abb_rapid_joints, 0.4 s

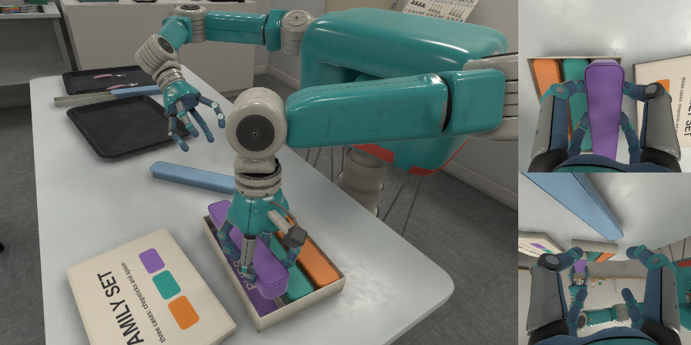R joints 67 75 -60 105 132 -53 -106, 467 -186 120, 1 79 -62, -71 44 55, 81, tips 0 -47 123, 47 0 123, 0 47 123, -48 0 123. L joints 104 29 -95 58 -75 83 77, 592 119 83, 2 11 -99, 88 48 8, 56, tips 0 34 122, 35 0 122, 0 -35 123, -35 0 122. Torso joints 299. Base. Camera 825 326 455, -60 -56 -57, -71 70 6
T_ROB_R: MoveAbsJ [66.9,74.8,-60.4,105.2,132.5,-53.2,-106.3], vmax, fine, tool0;
T_ROB_R: g_MoveTo 81.3;
T_ROB_R: Set_thumb [0.0,-47.4,123.4];
T_ROB_R: Set_index [47.4,0.0,123.3];
T_ROB_R: Set_middle [0.0,47.3,123.2];
T_ROB_R: Set_ring [-48.0,0.0,122.9];
T_ROB_L: MoveAbsJ [104.4,28.9,-94.5,58.4,-75.2,83.4,76.9], vmax, fine, tool0;
T_ROB_L: g_MoveTo 55.9;
T_ROB_L: Set_thumb [0.0,34.5,122.0];
T_ROB_L: Set_index [34.9,0.0,122.0];
T_ROB_L: Set_middle [0.0,-34.9,122.5];
T_ROB_L: Set_ring [-34.7,0.0,122.2];
Set_torso [298.8];
Set_base [0.0,0.0,0.0];

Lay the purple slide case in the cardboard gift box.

T_ROB_R: g_MoveTo 81.6;
T_ROB_R: Set_thumb [0.0,-47.2,123.3];
T_ROB_R: Set_index [47.4,0.0,123.1];
T_ROB_R: Set_middle [0.0,48.4,123.5];
T_ROB_R: Set_ring [-48.9,0.0,123.3];
T_ROB_L: MoveAbsJ [102.6,26.9,-95.4,57.3,-76.6,81.6,77.7], vmax, fine, tool0;
T_ROB_L: g_MoveTo 41.2;
T_ROB_L: Set_thumb [0.0,9.0,111.3];
T_ROB_L: Set_index [-2.1,3.0,104.0];
T_ROB_L: Set_middle [1.0,2.1,104.5];
T_ROB_L: Set_ring [3.3,3.0,102.2];
